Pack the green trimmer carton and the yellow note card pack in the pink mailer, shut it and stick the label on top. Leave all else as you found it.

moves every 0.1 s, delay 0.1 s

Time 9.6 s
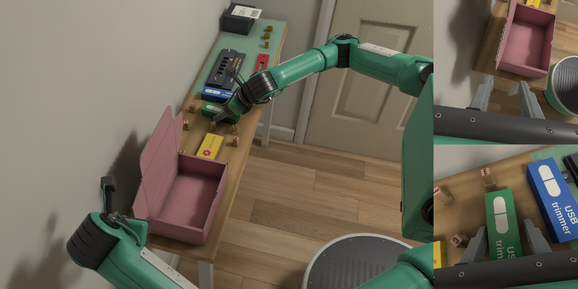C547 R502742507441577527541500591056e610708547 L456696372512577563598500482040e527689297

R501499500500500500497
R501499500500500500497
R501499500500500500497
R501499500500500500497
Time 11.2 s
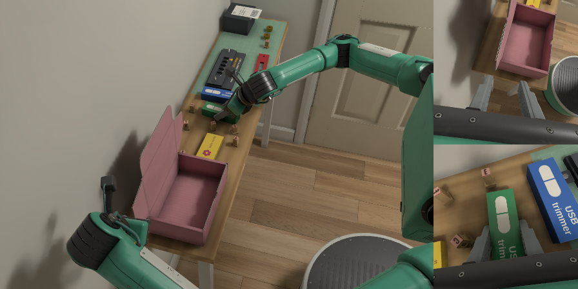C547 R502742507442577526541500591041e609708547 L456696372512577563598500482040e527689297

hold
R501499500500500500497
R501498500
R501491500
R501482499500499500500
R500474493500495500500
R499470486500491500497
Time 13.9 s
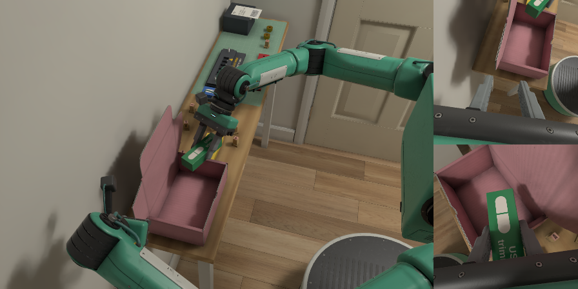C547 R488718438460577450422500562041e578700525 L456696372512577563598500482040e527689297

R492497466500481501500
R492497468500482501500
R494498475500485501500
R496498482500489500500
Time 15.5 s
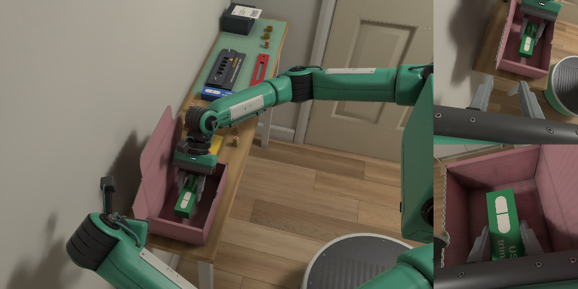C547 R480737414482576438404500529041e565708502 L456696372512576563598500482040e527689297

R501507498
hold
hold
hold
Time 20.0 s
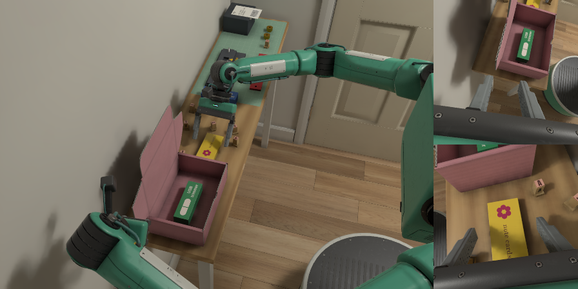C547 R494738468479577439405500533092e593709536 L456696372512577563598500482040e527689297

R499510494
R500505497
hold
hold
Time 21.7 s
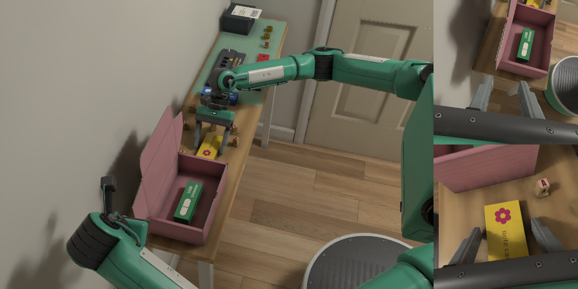C547 R493742466479577439405500533073e591711534 L456696372512577563598500482040e527689297

R501499500500500500496
hold
R501499501500500500496
hold
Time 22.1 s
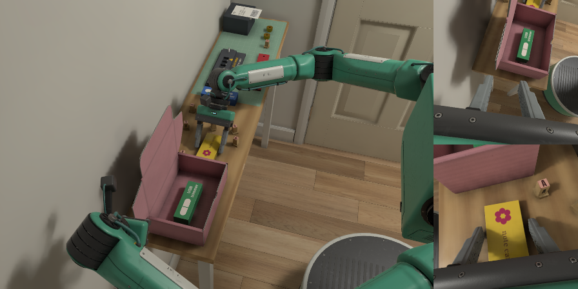C547 R493742466479577439405500533065e591711534 L456696372512577563598500482040e527689297

R501499500500500501496
hold
R501499500500500500496
hold
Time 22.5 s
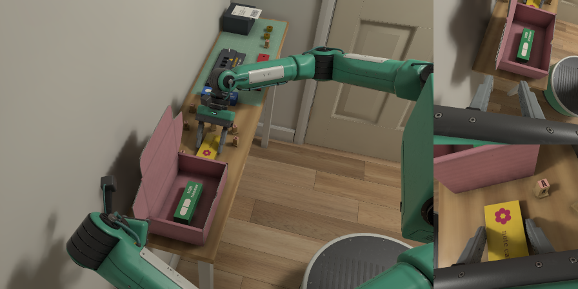C547 R493742466479577439405500533057e591711534 L456696372512577563598500482040e527689297

R501499500500500500496
hold
hold
R502500500500500500496
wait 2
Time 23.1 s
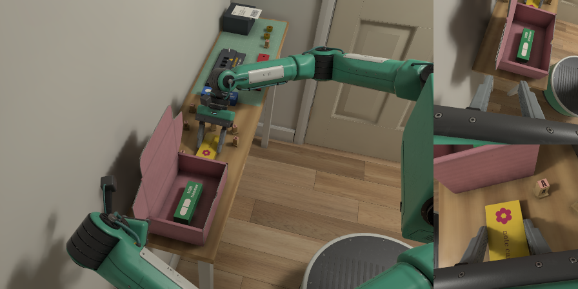C547 R493742466479577439405500533055e591711534 L456696372512577563598500482040e527689297

hold
R501491500
R501481500
R501467496
R502458490
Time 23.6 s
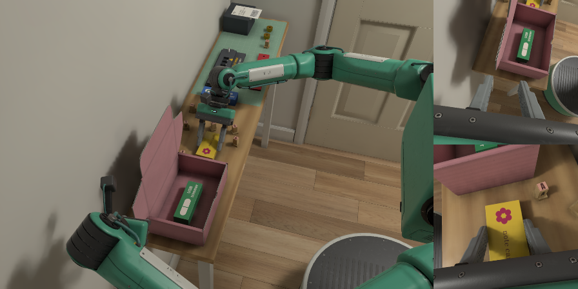C547 R493739466479577439406500533055e591710534 L456696372512577563598500482040e527689297

R501454479500499500500
R500458468500498500500
R498468457
R496478450
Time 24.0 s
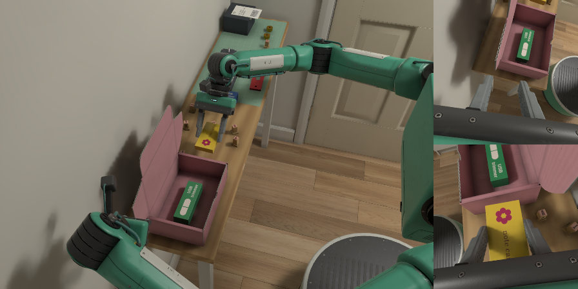C547 R493722458480577439405500532055e585703532 L456696372512577563598500482040e527689297

R492489447499499500500
R488495448499498501500
R484499448
R482501452500499500500
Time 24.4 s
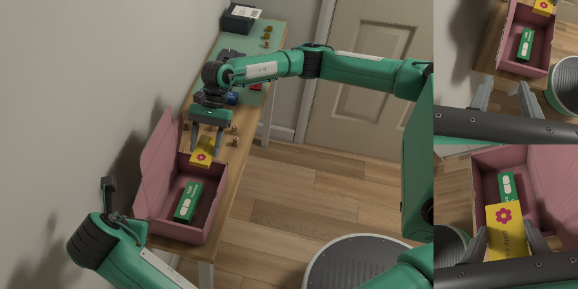C547 R490716436481577438404500529055e574700521 L456696372512577563598500482040e527689297

R484501461
R489501473
R495500488500500501500
R499499497
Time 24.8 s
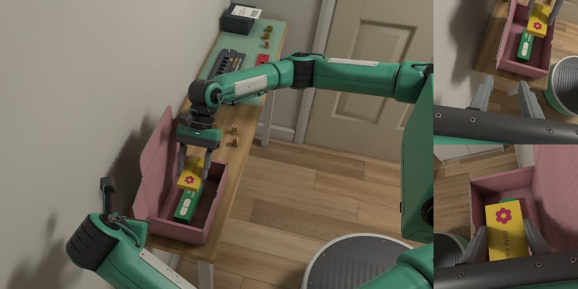C547 R483717419482577439404501528055e565698508 L456696372512576563598500482040e527689297

hold
hold
R500506497
R499514494
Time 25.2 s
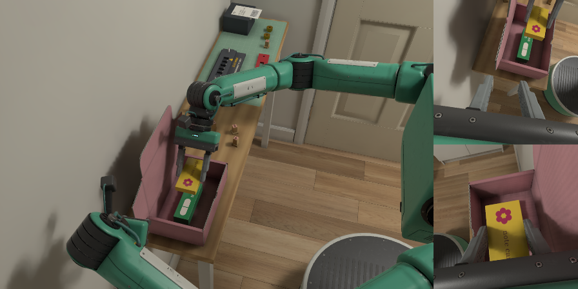C547 R482717418482577439404500528055e564698507 L456696372512577563598500482040e527689297

R497523491500499500500
R496527490
R496525491
R497521492
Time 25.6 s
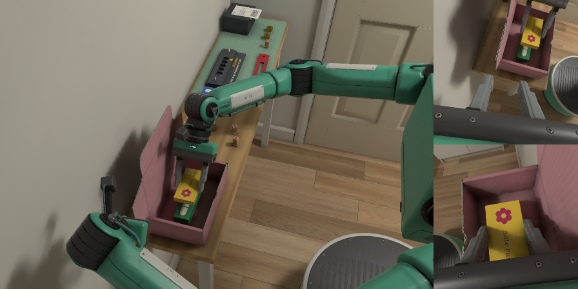C547 R480726414483577438404500527055e564702503 L456696372512577563598500482040e527689297

R498515494
R500511497500500500516
R501505499
hold
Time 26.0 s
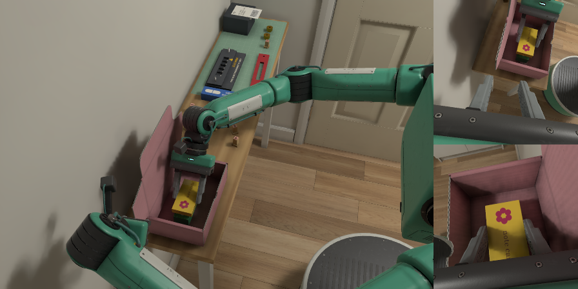C547 R479733412483577438404500527056e563705500 L456696372512576563598500482040e527689297

hold
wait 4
R502499501
hold
hold
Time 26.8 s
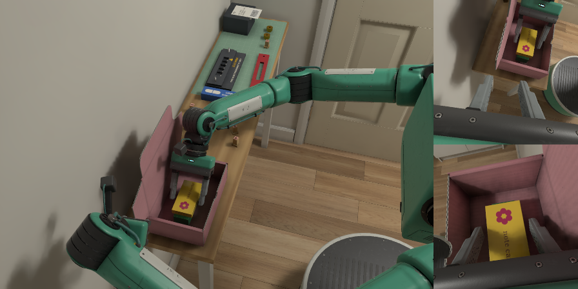C547 R479734411483577438404500527071e564706500 L456696372512576563598500482040e527689297

R501499501
hold
R501497501
R502489504
R505480508
R514471514500501500500
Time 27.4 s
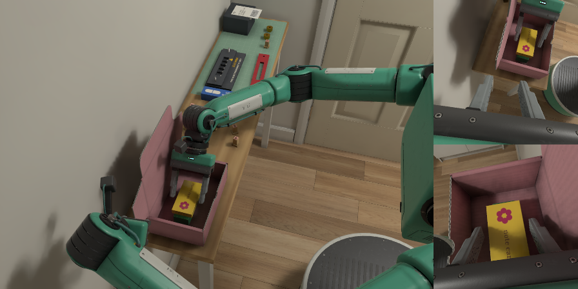C547 R479731412483577438404500527071e564705501 L456696372512576563598500482040e527689297

R523467521
R528467528500502501500
R528472534500502500500
R520474541499502500500
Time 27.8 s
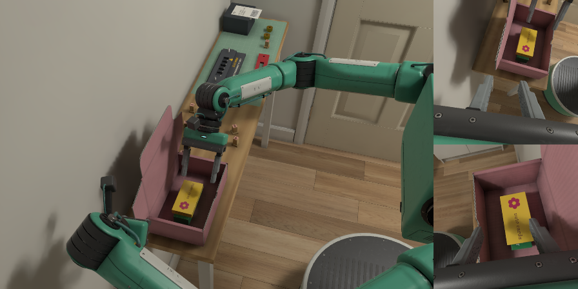C547 R489719422480577439405499530071e568701511 L456696372512576563598500482040e527689297

R509475545499502500469
R501476549500502500500
R496476549500502499500
R493477548500502499500
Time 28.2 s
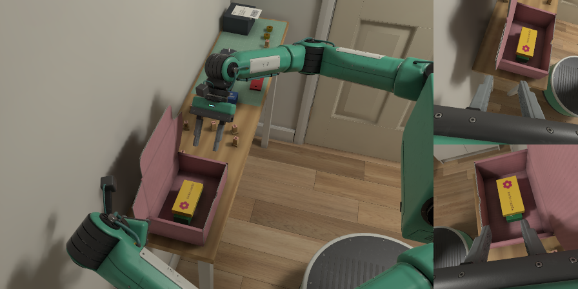C547 R492709441479576439405499533040e576697524 L456696372512576563598500482040e527689297

R491478548500502500500
R490478548500503500500
R490480545500503500500
R492483535
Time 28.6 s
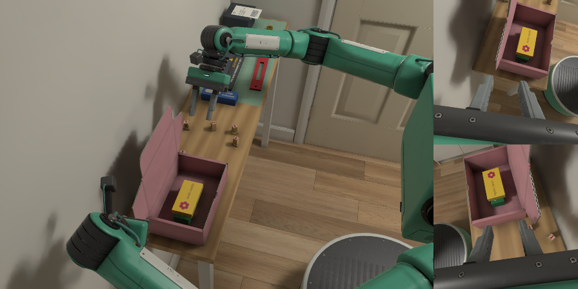C547 R488701458477576440407500536040e579692530 L456696372512576563598500482040e527689297

R495488525
R498493513
R500497505500501500500
hold
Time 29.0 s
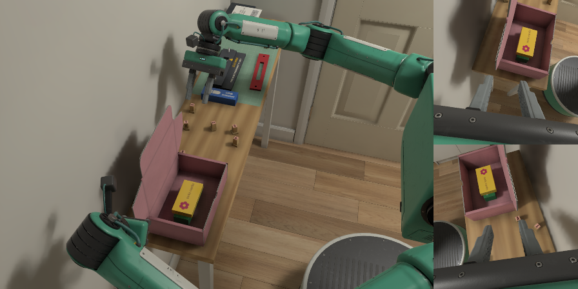C547 R485695470476577440407500537040e580688532 L456696372512577563598500482040e527689297

hold
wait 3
R501500499
hold
hold
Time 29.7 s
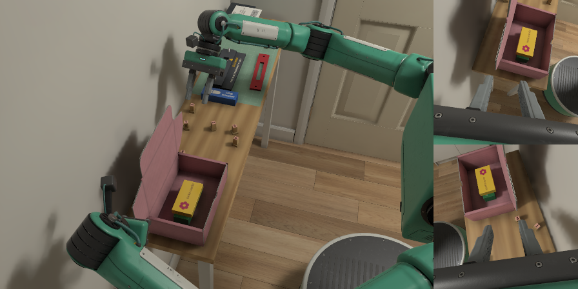C547 R485696470476576440407500538040e581688532 L456696372512577563598500482040e527689297

hold
R490502497500497500490 L494501508500503500490
R479505493500494500500 L488503516500506500500
R477508488500493500500 L488505519500508500500
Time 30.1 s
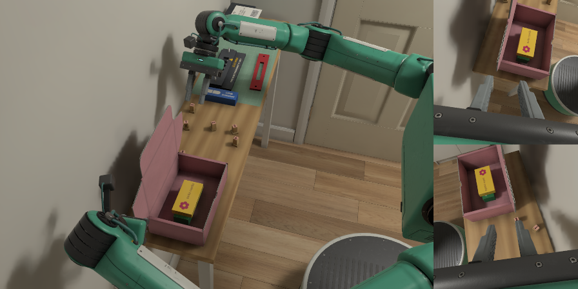C547 R482696469478576440406500535030e579688530 L455696374514576563598500479030e526689299

R485510486500494501500 L495505516500507500500
R493511485 L502508515500504501500
R497515484500499501492 L506513516500502501492
R496516482 L507516519
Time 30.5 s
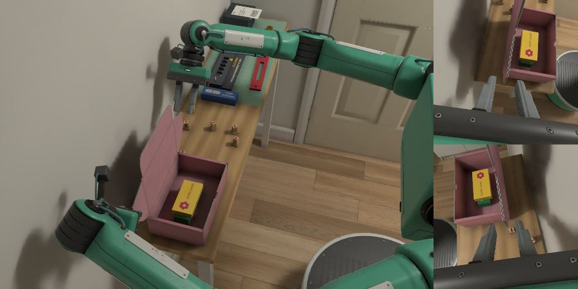C547 R476701463482576438404500528022e572688522 L452700381519576562596500471022e522688308

R494514480500500500491 L507514522500500500491
R494510480500502500500 L507511521500498500500
R496507483500505500500 L506507517500495500500
R498503489500511500500 L504503511500489500500
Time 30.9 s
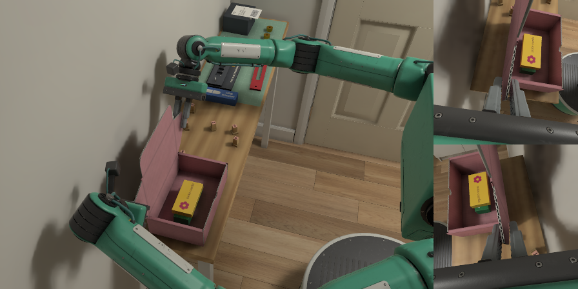C547 R473707455481576438405500530013e569691518 L455706389518576562596500472013e522692310

R500501496500517500500 L502500505500483500500
R503499499500519500500 L503499501500480500500
R504499499500517500500 L505498500500480501500
R505499499500516500500 L505498499500481500500
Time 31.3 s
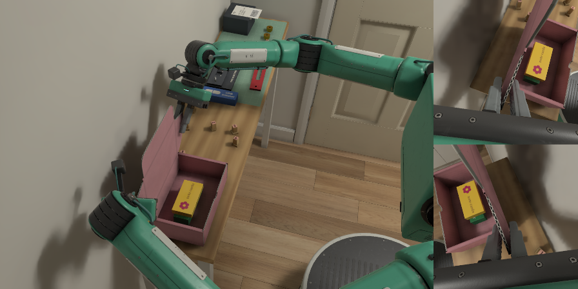C547 R473708452467577445414500551013e572692521 L456707391503577564600500496013e524695304

R505499499500517500500 L505499499500481500497
R504499499500517500500 L505498500500480500508
R504499499500517500497 L506498500500480501500
R504499498500517500509 L506498501500480500500
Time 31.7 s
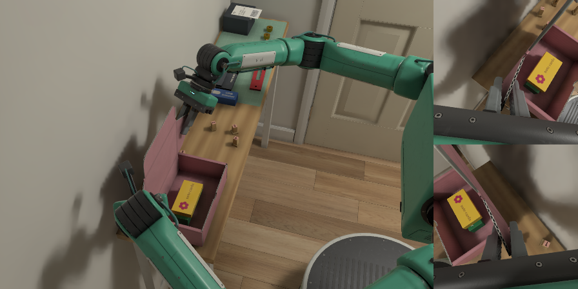C547 R474708452455577454429500570014e575692525 L457707391484577562597500524012e529696296

R504499498501517500500 L505499502500480500500
R504499498500517500500 L505499502500480500500
R504499498500518500497 L505499502500480500500
R503499497500518500500 L505498503500480500500
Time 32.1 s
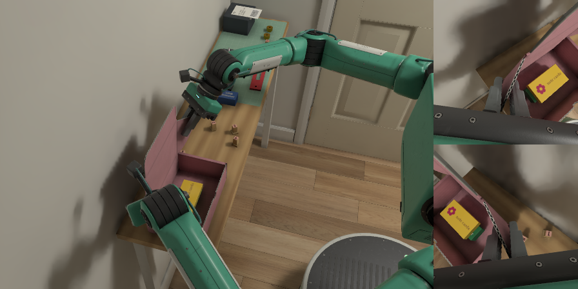C547 R476708451445577466448501585012e576690526 L459707391467577555586500551012e531695292

R503499497501517500500 L505498503500480500500
R503499497501517500500 L505499503500480500500
R503499497500517500500 L505499503500480500500
R503499496500517500500 L505499503500480500500
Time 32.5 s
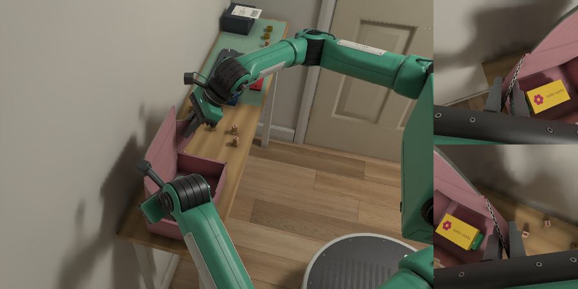C547 R476708450439577481471500596011e574689525 L461707392453577544568500573012e531695291

R503499496500517500500 L505499504500480500500
R503499497500517500500 L505499504500480500500
R502499496500517500500 L505499504500480500500
R502499496501518500500 L504498505499480500500
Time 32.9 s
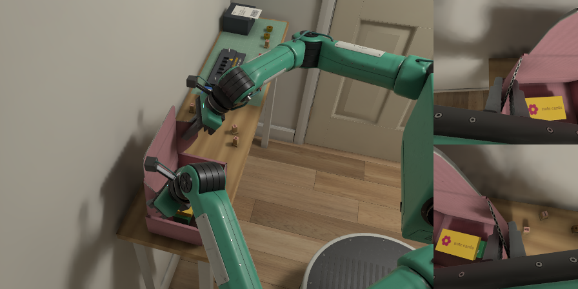C547 R477708448436576496495501600011e571688521 L462707393442576529544500590012e529695295

R502499496501517500500 L503498505499480500500
R502499496500517500503 L503499505500480500500
R502499496500517500500 L504500505500480500500
R501499496501517499500 L503500505500480500500e489495526
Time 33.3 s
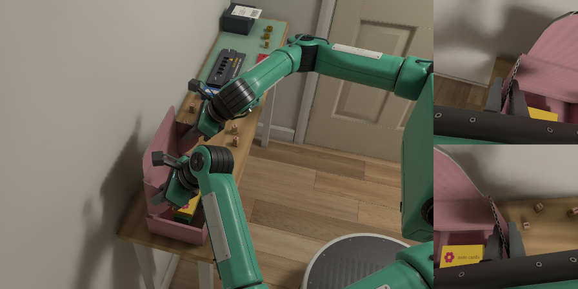C547 R477708447437576513520501598010e567686514 L463707395436576511516499599012e525695304

R501499497501517499500 L503499504499483500500e491496523
R501499496500517500500 L502499501499496500500
R501499496500517500500e489495478 L501499498500511499500
R500499495501517500500e489487478 L499499495500518499500
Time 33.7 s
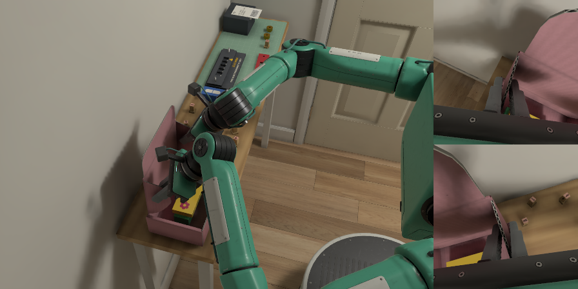C547 R477708445442577528544501590014e562685506 L463707396435576502503500600012e522694310

R500498496501515500519e492483483 L499499496500519500516
R502499503500503500500e500490501 L500499499500519500500
R504499510500489500519 L500499500500518500526
R503499513500482500500 L500499500500518500500
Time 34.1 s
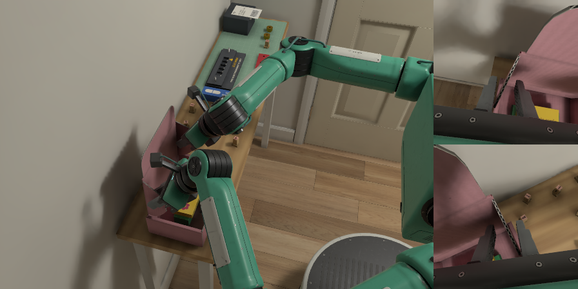C547 R477708445445576535553500585043e559680501 L463707394439577520530500595038e525694302

R501498510499481500510 L499497498500517501514
R500498507500481500500 L497498495500516501500
R502496508500481500500 L497496493500514500500
R513488506500484500500 L507487489500510500500
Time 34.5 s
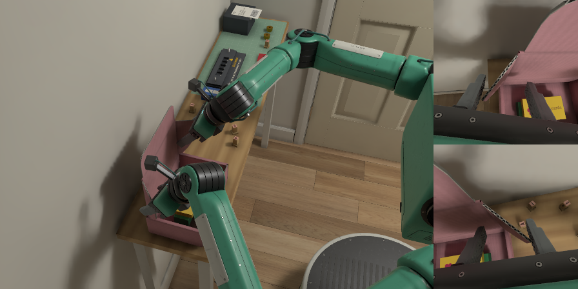C547 R477707449438576519528500596062e565681512 L462707393445576534552500585062e529694295

R524479504500489500500 L519478485499506500500
R530474507500491500500 L522474479499503500500
R527477515500491500503 L516477473500503500503
R518486528501490499500 L501486467500503500500
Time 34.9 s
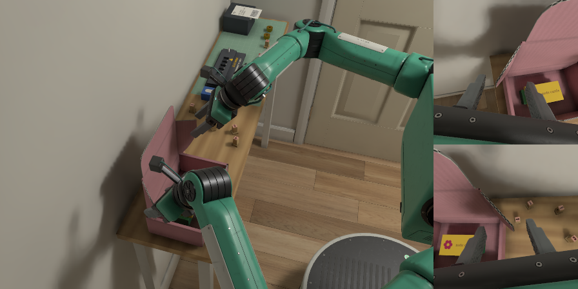C547 R487699451436576508512499599064e571679522 L468698385448577537559501581062e532691288

R509495537501490499500 L487494464499503501500e515494479
R498504538500491500500 L477504469499503500500
R489511532500491500500 L474510479499503500500
R481517520500491500500 L473517494499503501500
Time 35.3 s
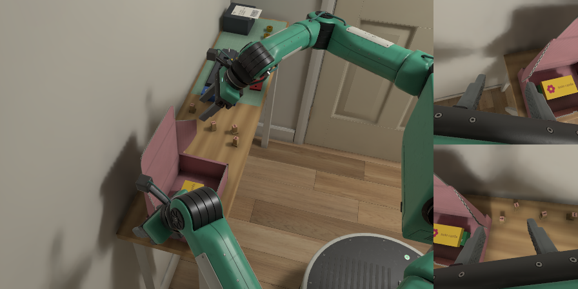C547 R489698466435576500498498600065e582679534 L461697372449577539563501578064e538689279

R478518508500492500500 L477519505499503501500
R486512502501495500500 L487512507
R496504501 L497503503
hold
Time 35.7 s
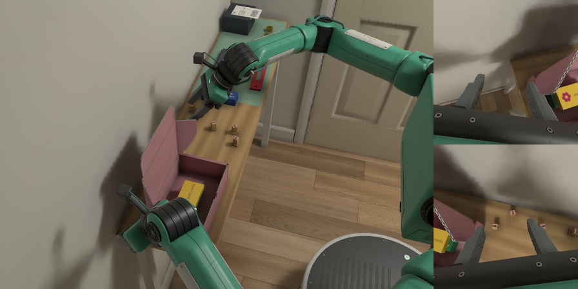C547 R481705469436577494488498599065e583683535 L453704373450577540565503576065e537692282

L502498500
R501499499 L500499502
R500499493 L501499508500501500500
R500499486 L502498515500503500500
